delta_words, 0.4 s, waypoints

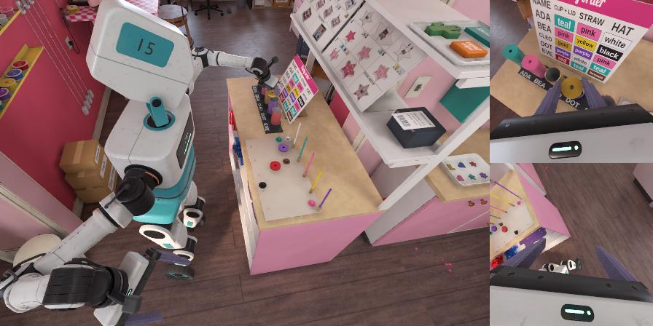R -157 687 122, 44 89 15, -41 34 -85, 128. L 193 833 1142, 40 82 41, 72 0 -69, 54. Base. Camera 1878, 3 80 60, 100 -4 0

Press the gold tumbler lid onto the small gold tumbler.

R right 0 L left 1 away 5 tipaway 0 close 10 B500500500
